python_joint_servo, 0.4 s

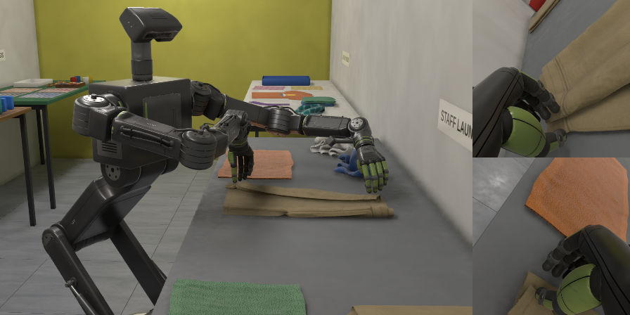R joints 76 -14 -89 97 81 -65 -9, 206 227 32, 5 -9 -99, -46 88 -10, 21, tips 15 28 125, 21 65 126, 4 65 125, -13 65 122, -27 68 109. L joints 60 51 -51 57 114 -59 -74, 621 351 34, 29 -19 -94, -50 81 -31, 20, tips 15 -30 124, 21 -65 125, 4 -65 125, -12 -64 122, -28 -66 109. Torso joints 327. Base. Camera 1250 -1220 539, -57 79 -24, 81 58 -1
right.servo_j([1.326, -0.238, -1.549, 1.690, 1.412, -1.137, -0.148])
right.gripper.move(0.021)
right.move_thumb(0.015, 0.028, 0.125)
right.move_index(0.021, 0.065, 0.126)
right.move_middle(0.004, 0.065, 0.125)
right.move_ring(-0.013, 0.065, 0.122)
right.move_little(-0.027, 0.068, 0.109)
left.servo_j([1.044, 0.885, -0.888, 0.991, 1.998, -1.038, -1.295])
left.gripper.move(0.020)
left.move_thumb(0.015, -0.030, 0.124)
left.move_index(0.021, -0.065, 0.125)
left.move_middle(0.004, -0.065, 0.125)
left.move_ring(-0.012, -0.064, 0.122)
left.move_little(-0.028, -0.066, 0.109)
torso.move(0.327)
base.move(0.000, 0.000, 0.000)

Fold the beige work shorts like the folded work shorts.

right.servo_j([1.269, -0.221, -1.538, 1.694, 1.397, -1.062, -0.177])
right.move_ring(-0.013, 0.065, 0.121)
left.servo_j([1.078, 0.912, -0.929, 1.015, 1.931, -1.065, -1.233])
left.gripper.move(0.021)
left.move_thumb(0.015, -0.029, 0.125)
left.move_index(0.021, -0.064, 0.125)
left.move_middle(0.004, -0.065, 0.126)
left.move_ring(-0.012, -0.065, 0.122)
left.move_little(-0.028, -0.067, 0.109)
